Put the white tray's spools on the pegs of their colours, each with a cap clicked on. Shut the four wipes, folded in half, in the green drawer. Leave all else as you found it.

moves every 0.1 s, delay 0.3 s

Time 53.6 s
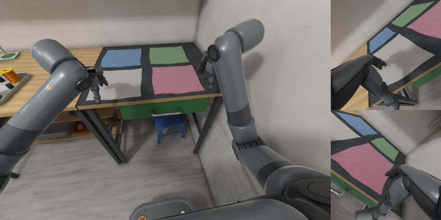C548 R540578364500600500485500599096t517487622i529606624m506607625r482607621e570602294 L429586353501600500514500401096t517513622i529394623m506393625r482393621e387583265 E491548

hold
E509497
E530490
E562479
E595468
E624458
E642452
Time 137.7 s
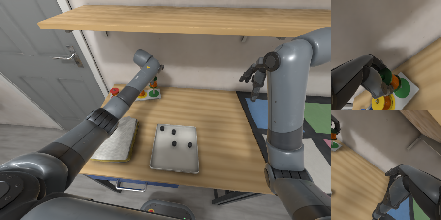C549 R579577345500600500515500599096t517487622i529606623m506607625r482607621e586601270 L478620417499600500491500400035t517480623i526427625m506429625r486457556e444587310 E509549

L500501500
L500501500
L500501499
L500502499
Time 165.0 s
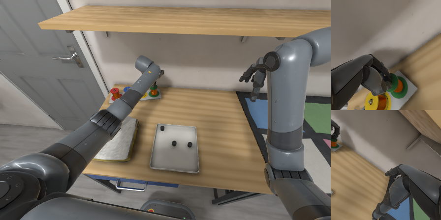C549 R579577345500600500515500599096t517487622i529606623m506607625r482607621e586601271 L478628418500600500492500400012t516469623i525441625m506440624r486457556e447588310 E509549

L501504500
hold
L501505500
hold
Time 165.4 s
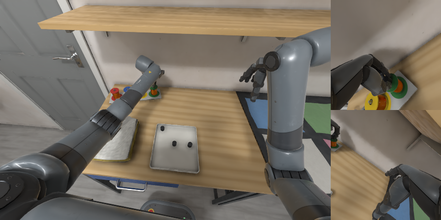C549 R579577345500600500515500599096t517487622i529606623m506607625r482607621e586601271 L478628418500600500492500400012t516469623i525441625m506440624r486457556e447588309 E509549

L502504500
L503504500
L503503500
L503502499
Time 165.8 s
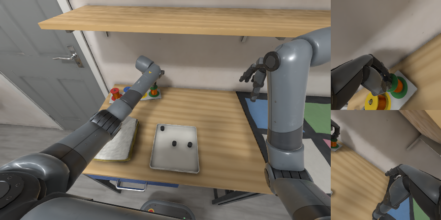C549 R579577345500600500515500599096t517487622i529606623m506607625r482607621e586601271 L478628418500600500492500400012t516469623i525441625m506440624r486457556e447589309 E509549

hold
L501503500
L501504500
hold
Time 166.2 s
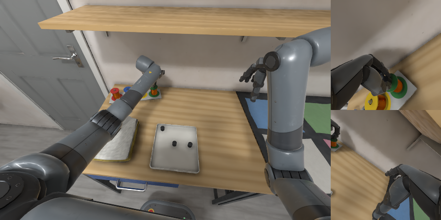C549 R579577345500600500515500599096t517487622i529606623m506607625r482607621e586601270 L479628417500600500492500400012t515469623i525441625m506440624r486457556e447589309 E509549

L501505500
L501504499
L502503498
hold
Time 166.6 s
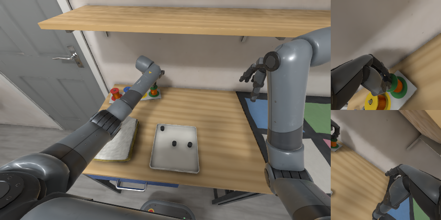C549 R579577345500600500515500599096t517487622i529606623m506607625r482607621e586601271 L478628418500600500492500400012t515469623i525441625m506440624r486457556e447589309 E509549

L502503497
L501502498
hold
L501503499
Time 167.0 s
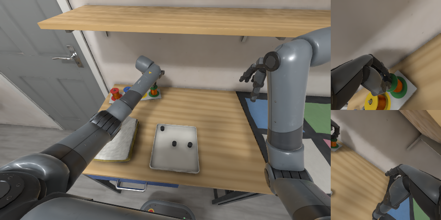C549 R579577345500600500515500599096t517487622i529606623m506607625r482607621e586601270 L478628417500600500492500400012t515468623i525441625m506439624r486457556e447589309 E509549

L500504500t507471489i499516494m500514494
hold
L501505499
L500504498
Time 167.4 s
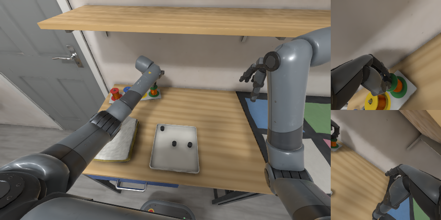C549 R579577345500600500515500599096t517487622i529606623m506607625r482607621e586601270 L478628417500600500492500400012t515468623i525440625m506439624r486457556e446589309 E509549

L499503498
L499503498t505473489m500513494
L499502497
L498502498
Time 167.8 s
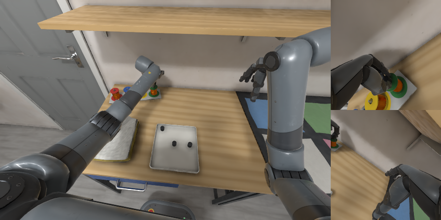C549 R579577345500600500515500599096t517487622i529606623m506607625r482607621e586601270 L478628417500600501492501400012t516468623i525440625m506439624r486457556e446589309 E509549

L498502498
L497501498
L498502499t505474490
L499503499
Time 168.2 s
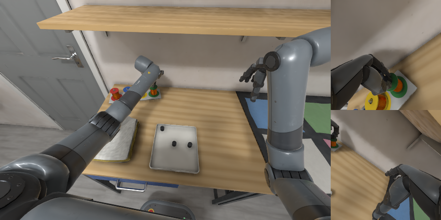C549 R579577345500600500515500599096t517487622i529606623m506607625r482607621e586601270 L478627417500600501491501400012t516468623i525440625m506439624r486457556e446590308 E509549

L499504499
hold
L499505499
L498505499
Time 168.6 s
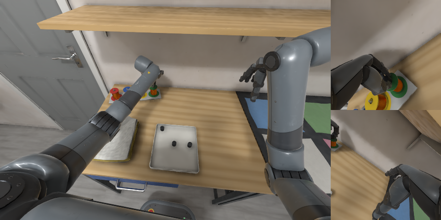C549 R579577345500600500515500599096t517487622i529606623m506607625r482607621e586601270 L478628417500600501492501400012t517468623i525439625m506439624r486457556e446590308 E509549

L496504500t504474490m500512495
hold
L496503500499500501500
L495502501
L497502501
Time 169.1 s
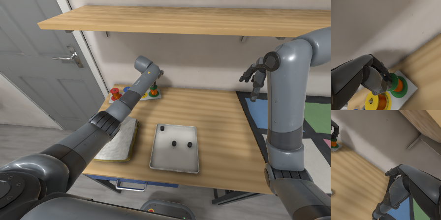C549 R579577345500600500515500599096t517487622i529606623m506607625r482607621e586601271 L477628417500600501491501400012t517468623i525440625m506440624r486457556e446589309 E509549

L498503500
L498504500t502475490i499516494m500510495
L499505500
hold
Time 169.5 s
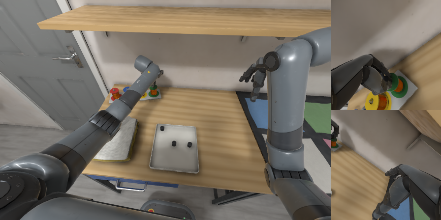C549 R579577345500600500515500599096t517487622i529606623m506607625r482607621e586601271 L477627417500600500491500400012t518468623i525440625m506440624r486457556e446589309 E509549

L498505501
L497504502t503474490m500511495
L497504503
L496503503
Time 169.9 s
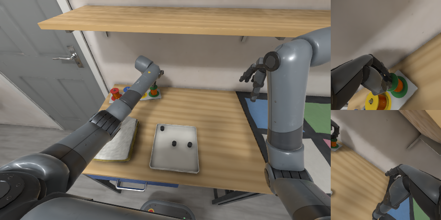C549 R579577345500600500515500599096t517487622i529606623m506607625r482607621e586601271 L478628418500600500491500400012t517468623i525440625m506440624r486457556e446589309 E509549

L497502503
L499503502
L499504501
L499504500
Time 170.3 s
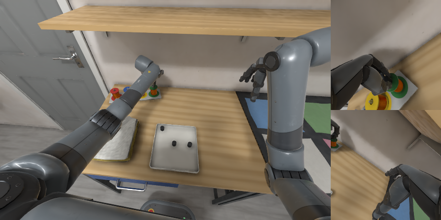C549 R579577345500600500515500599096t517487622i529606623m506607625r482607621e586601271 L477628418500600500491500400012t517469623i525440625m506440624r486457556e446588310 E509549

L499505500
hold
L499504502
hold
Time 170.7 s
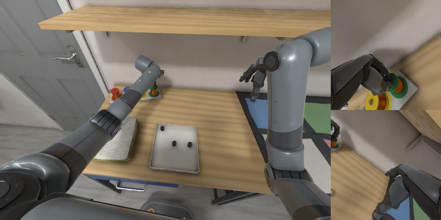C549 R579577345500600500515500599096t517487622i529606623m506607625r482607621e586601271 L478628418500600500491500400012t517469623i525440625m506440624r486457556e447588309 E509549

L500504503
L500503503
L500502502
L500503500
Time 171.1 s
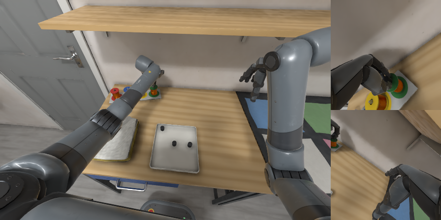C549 R579577345500600500515500599096t517487622i529606623m506607625r482607621e586601271 L478628418500600500491500400012t517469623i525441625m506440624r486457556e447588310 E509549

hold
L499504500
L499505500
L500505501
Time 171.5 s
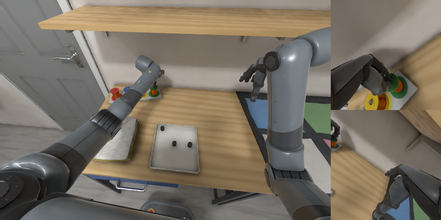C549 R579577345500600500515500599096t517487622i529606623m506607625r482607621e586601271 L478628418500600500491500400012t516469623i525441625m506440624r486457556e447588309 E509549

L502503501
hold
hold
L503502500
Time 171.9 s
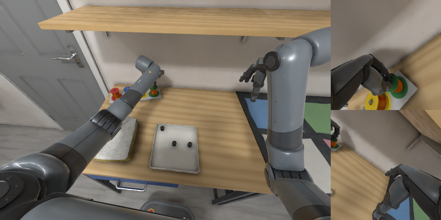C549 R579577345500600500515500599096t517487622i529606623m506607625r482607621e586601271 L478628418500600500491500400012t516469623i525441625m506440624r486457556e447588310 E509549

L502502500
L501503499
L501504499
hold
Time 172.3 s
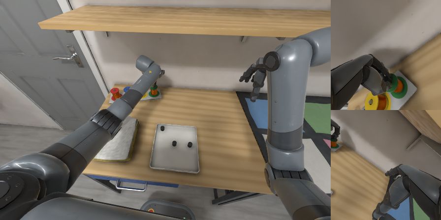C549 R579577345500600500515500599096t517487622i529606623m506607625r482607621e586601271 L479628418499600500492500400012t516469623i525441625m506440624r486457556e447588310 E509549

L501505499
L501504499
L502503499
hold
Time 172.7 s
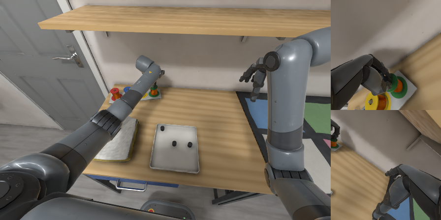C549 R579577345500600500515500599096t517487622i529606623m506607625r482607621e586601271 L478628418499600500491500400012t515469623i525441625m506440624r486457556e447589309 E509549

L501504499
L500505499
hold
L500506499
L501506499t505473489
L500504498
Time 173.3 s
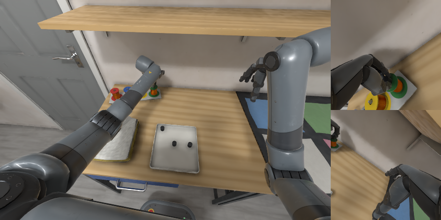C549 R579577345500600500515500599096t517487622i529606623m506607625r482607621e586601271 L478628417500600500491500400012t515469623i525441625m506440624r486457556e447589309 E509549

hold
L500504499t506472489
hold
hold
